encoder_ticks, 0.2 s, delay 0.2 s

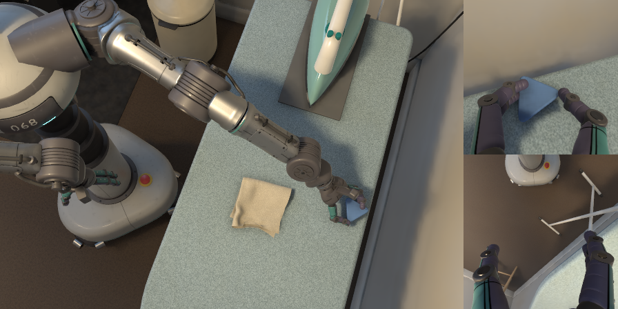R joints 141 -5 55 95 -34 -61 -22, 273 42 982, 0 0 -100, 0 100 0, 83, tips 0 -50 96, 8 49 97, -8 49 97. L joints 104 23 -26 43 51 -15 48, 515 479 907, 66 38 -64, 43 -90 -9, 35, tips 0 24 96, 8 -18 96, -8 -27 97. Torso joints 288. Camera 583 182 1843, -29 14 -95, 44 90 0
3647,1988,2677,3132,1666,1357,1793,83,0,-50,96,8,49,97,-8,49,97,3233,2314,1755,2539,2633,1881,2600,35,0,24,96,8,-18,96,-8,-27,97,288

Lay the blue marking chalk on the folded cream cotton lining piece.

3647,1988,2677,3132,1666,1357,1793,83,0,-50,96,8,49,97,-8,49,97,3309,2301,1779,2644,2628,1925,2553,21,0,20,96,8,-18,96,-8,-18,96,288
